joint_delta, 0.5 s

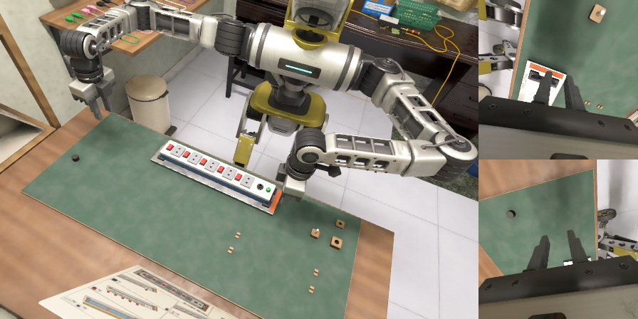R joints 112 93 -103 101 -89 100 -76, 339 -501 132, 0 0 -100, -99 11 0, 32. L joints 94 30 -95 110 -88 86 -7, 389 74 88, 0 0 -100, 100 6 0, 22. Torso joints 322. Base. Camera 824 10 728, -62 -11 -78, -31 94 11

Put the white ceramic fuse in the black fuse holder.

R500500500500500500500500 L487648496478486505252500 B500500500
